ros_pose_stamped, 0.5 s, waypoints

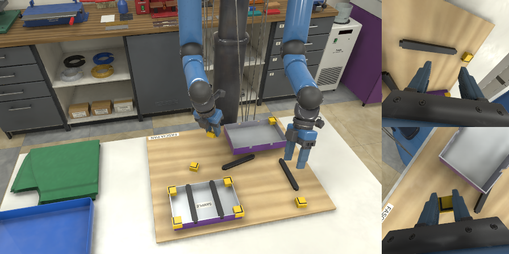R 443 -141 105, -17 24 -95, 56 82 11, 29. L 606 123 102, 42 -14 -90, 88 30 36, 56. Base. Camera 1213 -245 840, -74 2 -68, 4 100 -2
right_pose: {position: {x: 0.4431, y: -0.1412, z: 0.1053}, orientation: {x: -0.284, y: -0.947, z: -0.093, w: 0.120}}
right_gripper: {position: 0.0289}
left_pose: {position: {x: 0.6056, y: 0.1226, z: 0.1023}, orientation: {x: 0.589, y: 0.776, z: 0.071, w: 0.214}}
left_gripper: {position: 0.0559}
base: {forward: 0.0000, left: 0.0000, turn_left: 0.000}

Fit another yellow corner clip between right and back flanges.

right_pose: {position: {x: 0.4184, y: -0.1145, z: 0.1122}, orientation: {x: -0.431, y: -0.872, z: -0.165, w: 0.164}}
right_gripper: {position: 0.0000}
left_pose: {position: {x: 0.6053, y: 0.1227, z: 0.1020}, orientation: {x: 0.899, y: 0.367, z: 0.196, w: 0.137}}
base: {forward: 0.0001, left: 0.0000, turn_left: 0.000}
